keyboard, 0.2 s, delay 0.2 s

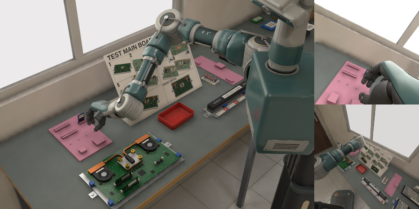R -234 903 1006, -36 93 6, -59 -27 76, 18, tips 15 30 124, 24 63 125, 6 64 125, -10 40 66, -22 40 59. Base. Camera 1802, 0 63 78, 100 0 0

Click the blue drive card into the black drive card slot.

> a24 f3 w36 i1 l5 x1
